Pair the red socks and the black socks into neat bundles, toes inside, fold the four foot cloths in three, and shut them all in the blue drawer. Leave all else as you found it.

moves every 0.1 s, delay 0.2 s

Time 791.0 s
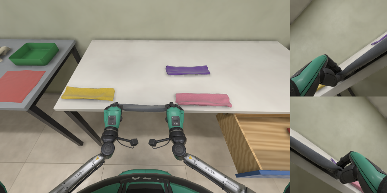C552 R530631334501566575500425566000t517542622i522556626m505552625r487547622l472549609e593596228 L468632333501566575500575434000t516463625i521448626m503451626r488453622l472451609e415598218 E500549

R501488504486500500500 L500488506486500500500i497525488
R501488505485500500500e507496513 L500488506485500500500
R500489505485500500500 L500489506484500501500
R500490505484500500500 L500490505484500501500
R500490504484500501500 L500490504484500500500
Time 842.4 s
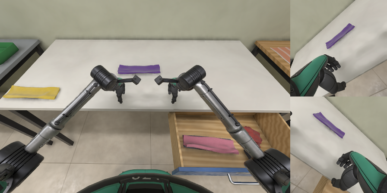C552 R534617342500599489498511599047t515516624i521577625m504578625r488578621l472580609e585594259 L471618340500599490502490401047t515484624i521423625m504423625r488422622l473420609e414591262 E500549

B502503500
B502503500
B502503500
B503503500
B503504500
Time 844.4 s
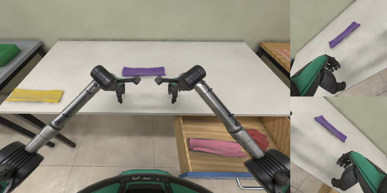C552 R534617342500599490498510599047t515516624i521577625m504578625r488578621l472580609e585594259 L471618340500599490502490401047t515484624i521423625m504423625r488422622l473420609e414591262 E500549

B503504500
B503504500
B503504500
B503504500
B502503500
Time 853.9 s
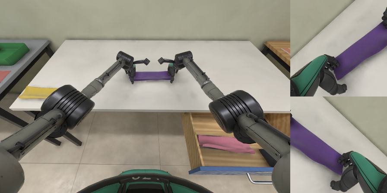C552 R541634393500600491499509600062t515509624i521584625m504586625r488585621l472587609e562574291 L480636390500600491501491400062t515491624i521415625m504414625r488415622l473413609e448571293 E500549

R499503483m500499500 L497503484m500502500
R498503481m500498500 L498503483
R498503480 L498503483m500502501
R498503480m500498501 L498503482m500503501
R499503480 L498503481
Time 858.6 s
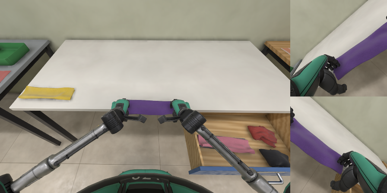C552 R537637329500598521499479598061t515509624i521584625m505585625r488585621l472587609e592596227 L476638329499598522501522402061t515491624i521416625m504414625r488415622l473413609e409595240 E500549

R500505498513501500500e495500481 L500507497512500500500m499505500
R500505499513501501500e493501481 L500507498512500500500m500505500
R500505499513500501500 L500506499513500500500
R500505500513500500500 L500506499513500500500
R500505500513500500500 L500506500512500500500m500504500
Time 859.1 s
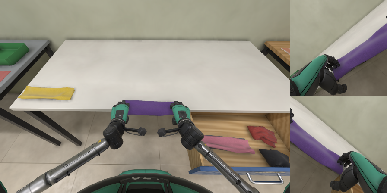C552 R537640329499589545500455589060t515509624i521584625m504584625r488585621l472587609e589596217 L476641328499589545500545411060t515491624i521416625m504415625r488415622l473413609e409596233 E500549

R500504500512500500500 L500506500512500500500
R500504500512500500500 L500505500512500500500
R500504501512500500500m501500500 L501505500512500499500e504502499
R500504501511500500500m500501500 L501504501511500499500
R499504501511500500500m500502500 L501504501511500500500
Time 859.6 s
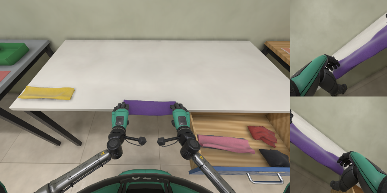C552 R538641330500578562499438578060t515509624i521584625m504583625r488585621l472587609e579598208 L476642329499578562500562422060t515491624i521416625m504417626r488415622l473413609e411597229 E500549

R499504501511500500500 L500504501511500500500
R500503501510500500500 L500504501510500500500m500501499
R501502502510500500500 L501503502509500500500m500500499
R500502502509500500500 L501503502509500500500
R500502502508500500500 L500503502508500500500
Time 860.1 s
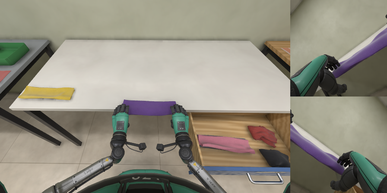C552 R537643331500565576499424565061t515509624i521584625m504584625r488585621l472587609e581599212 L476644330499565576501576435059t515491624i521416625m504417625r488415622l473413609e414599230 E500549

R500502502508500500500 L500502502508500500500m500499500
R500502501507500500500 L501501501507500500500m501499501
R500502501506500500500 L501501501506500500500
R500502501505500500500 L500501501505500500500m500499500
L500501501503501500500
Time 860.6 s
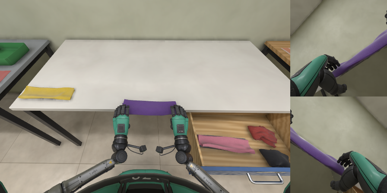C552 R537643332500553585499415553061t515509624i521584625m504585625r488585621l472587609e583599218 L476644331499554584501584446060t515491624i521416625m504416625r488415622l473413609e417600233 E500549

R500500501501500500500
hold
hold
hold
hold
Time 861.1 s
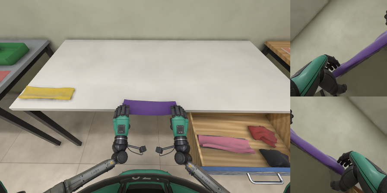C552 R537643332499550587499413550061t515509624i521584625m504585625r488585621l472587609e583600219 L476645331499550586500586450060t515491624i521416625m504415625r488415622l473413609e417600234 E500549

L499500500
hold
L499500500
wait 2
L500498501
L500497501
L500497502
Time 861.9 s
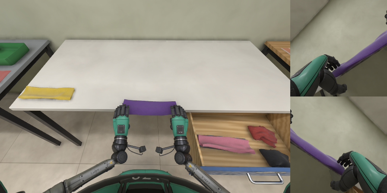C552 R537643332499550586499414550061t515509624i521584625m504585625r488585621l472587609e583600219 L476644331499550586500586450060t515491624i521416625m504415625r488415622l473413609e417600234 E500549

L500498503
L500498506
L500500507
L500501506
L500502504
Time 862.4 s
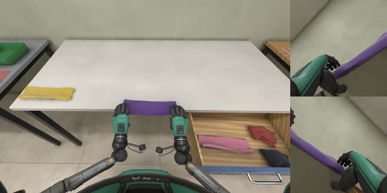C552 R537643332499550587499413550061t515509624i521584625m504585625r488585621l472587609e583600219 L476644334499550586500586450060t515491624i521416625m504415625r488415622l473413609e417600235 E500549

L500503503
L500504501
L500504500
L500504500
hold
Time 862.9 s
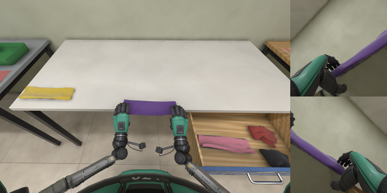C552 R537643332499550586499414550061t515509624i521584625m504585625r488585621l472587609e583600219 L476645335499550586500586450061t515491624i521416625m504415625r488415622l473413609e418600236 E500549

L500502500
L500502500500500500500m500502501
hold
hold
L500501499m500503500
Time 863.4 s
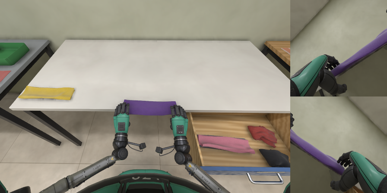C552 R537643332499550587499413550061t515509624i521584625m504585625r488585621l472587609e583600219 L476646335499550587500587450062t515491624i521414625m504414626r488415622l473413609e419600236 E500549

L500501498m500504500
L500501496i499503501
L500501494
L499501494m500505499
L499501494i500503500
L500502494i500503499
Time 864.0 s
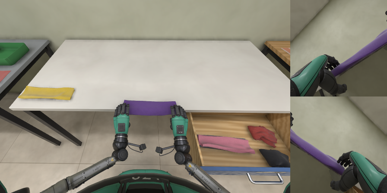C552 R537644332499550587499413550061t515509624i521584625m504585625r488585621l472587609e583600219 L476646333499550587500587450062t515491624i520415626m504414626r488415622l473413609e418600235 E500549

L500502495m500505499
hold
Li500503500
Lm501505500
hold
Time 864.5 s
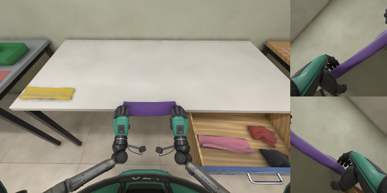C552 R537644332499550587499413550061t515509624i521584625m504585625r488585621l472587609e583600219 L476646332499550587500587450061t515491624i521415625m504415625r488415622l473413609e418600234 E500549

Li501503500
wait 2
L500500499i500503500
R500499501 L500497500m500506499
R500498502 L500496501
R500498503 L500497502
R500499504 L500498504i500498500m499501500
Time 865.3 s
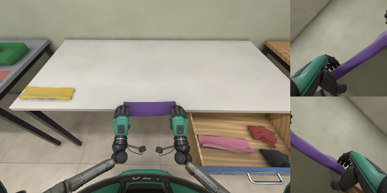C552 R537643333499550586499414550061t515509624i521584625m504585625r488585621l472587609e583600219 L476645332499550587500587450058t515491624i521418625m504419625r488415622l473413609e417600234 E500549

R500499505 L500498506
R500499506 L500499507m500499501
R500500507 L500499508m500497501
R500500507 L500499508m500497500
R499500506 L500500507m500497500
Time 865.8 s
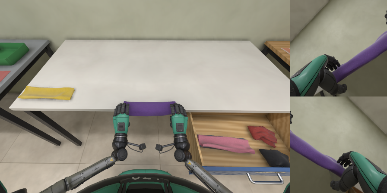C552 R537643336500550587499413550061t515509624i521584625m504585625r488585621l472587609e582600221 L476644335499550587500587450059t515491624i521416625m504418626r488415622l473413609e418600236 E500549

R500499504
hold
R500500500 L500499500
hold
hold
R500497498t500503500i500497500m500497500r500497500l500498500 L500497498t500497500i500503500m500503500r500503500l500504500
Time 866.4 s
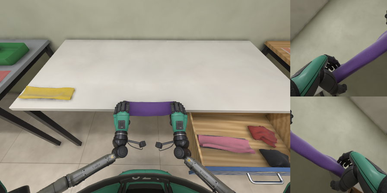C552 R537643337499550587499413550061t515509624i521584625m504585625r488585621l472587609e581601222 L476644336499550587500587450060t515491624i521416625m504416625r488415622l473413609e418600237 E500549

R500494497t500505500i500495500m500495500r500495500l500496500 L500494497t500495500i500505500m500505500r500505500l500506500
R500494497t500505500i500495500m500495500r500495500l500496500 L499494497i500505500m500505500r500505500l500505500
R500495498t500505500i500495500m500495500r500495500l500496500 L500496498t500496500i500505500m500505500r500505500l500505500
R500497498t500504500i500495500m500495500r500495500l500496500 L500497499t500496500i500505500m500505500r500505500l500506500
R500497499t500504500i500495500m500495500r500495500l500496500 L500497499t500496500i500505500m500505500r500505500l500505500
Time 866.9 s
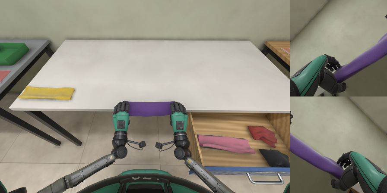C552 R537641336500550586500414550049t515514624i521578625m504579625r488579621l473582609e582600221 L476642335500550587500587450050t515486625i521422625m504421625r488421622l473420609e417600236 E500549

R500497499t500504500i500495500m500495500r500495500l500496500 L499497498t500496500i500505500m500505500r500506500l500505500
R500497498t500504500i500495500m500495500r500495500l500496500 L500497498t500496500i500505500m500505500r500506500l500505500
R500497498t500504500i500495500m500495500r500495500l500496500 L500497498t500496500i500505500m500505500r500506500l500505500
R500497498t500504500i500495500m500495500r500496500l500496500 L500497498t500495500i500505500m500505500r500506500l500505500
R500497498t500504500i500495500m500495500r500496500l500496500 L500497498t500495500i500505500m500505500r500506500l500505500
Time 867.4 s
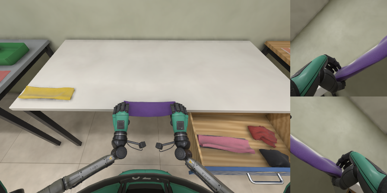C552 R537639335500550586499414550035t515520624i521570625m504571625r488571621l473575609e583600219 L476640335499550587500587450035t515480625i521430625m504430625r488430622l473429609e416599235 E500549

R500497498t500504500i500495500m500495500r500496500l500496500 L500497499t500495500i500505500m500505500r500506500l500505500
R500497499t500504500i500495500m500495500r500496500l500496500 L500497499t500495500i500505500m500505500r500506500l500505500
R500497499t500504500i500495500m500495500r500496500l500495500 L500497498t500495500i500505500m500505500r500506500l500505500
R500497498t500505500i500495500m500495500r500496500l500495500 L500497498t500494500i500505500m500506500r500506500l500505500
R500497498t500505500i500495500m500495500r500496500l500495500 L500497498t500494500i500505500m500506500r500506500l500505500
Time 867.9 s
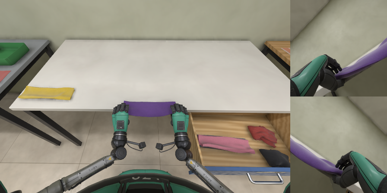C552 R537638334499550586499414550022t515526624i521562625m504563625r488565621l473568610e583599218 L476639334499550587500587450020t515473625i521438625m504438626r488440622l472437609e415599234 E500549

R500497498t500505500i500495500m500495500r500496500l500494500 L500497498t500494500i500505500m500506500r500506500l500505500
R500497498t500505500i500495500m500495500r500496500l500494500 L500497498t499494500i500505500m500506500r500506499l500505500
Rt499505500i500495500m500495500r500496500l500494500 L500498498t499494500i500505500m500506500r500506499l500505500
R500498499t499505500i500494500m500495500r500495500l500494500 L500499498t500494500i500506500m500506500r500506500l500505500
Rt500505500i500494500m500494500r500495500l500494500 Lt500493499i500506499m500507499l500505500
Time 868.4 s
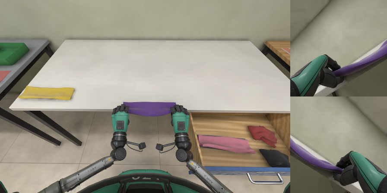C552 R537637333499550586499414550005t515534625i521554626m504554626r488558621l472558610e584599217 L476638333499550587500587450004t515465625i522445626m504447626r488450621l472446609e414599233 E500549

Rt500506500i500493499m500494500r500495500l500494500 Lt500490499i499508498l500505500
Rm500494499r500495500l500494500 Lt502480493i498511496m501507496
Rt502519494i499489496m501494497r500493500 Lt504466485i498518492m501511494
Rt504535485i498482492m501489494 Lt506456476i497525488m502516492
Rt506545477i497476488m502486492 Lm502516492
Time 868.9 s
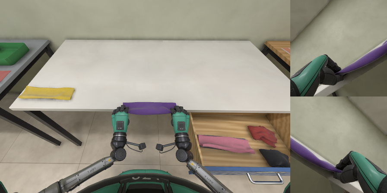C552 R537636333499550587499413550003t515533626i521550626m504551627r487550622l472550610e584599217 L476637332499550587500587450000t514463626i519448626m503447627r488453622l472451609e414599233 E500549

Rt506544477
hold
Rm504486492 Lt506457476
hold
Rm504485492
hold
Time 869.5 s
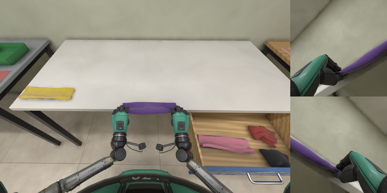C552 R537636333499550587499413550000t515535626i521550626m502551627r488547622l472549610e584599217 L476637333499550587500587450000t515462625i522448626m501449627r488453622l472451609e414599233 E500549

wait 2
L500501500
R500497500497500500500 L500498501497499500500
R500493501494500500500e495499489 L500494501493499500500
R500490502491500500500 L500491501491500500500
R500488503490500500500 L499489502490500500500
